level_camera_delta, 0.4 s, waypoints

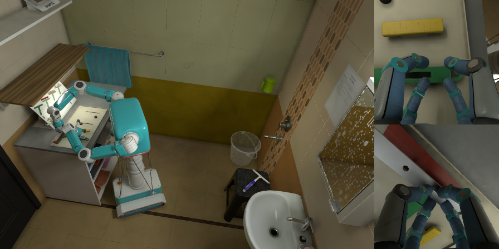R -964 1482 1436, -1 100 0, 16 0 99, 20, tips 0 -17 123, 11 0 123, 0 17 123, -10 0 123. L -782 1479 1407, 11 82 56, 81 -40 43, 32, tips 0 23 123, 23 0 123, 0 -23 123, -23 0 123. Base. Camera 1541, 5 68 73, 100 -7 0

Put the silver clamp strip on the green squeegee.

R500508500500500500486t500510495i488500493m501485492r512500493 L501500500500500500499t500500500i500500500m500500500r500500500 B499500501
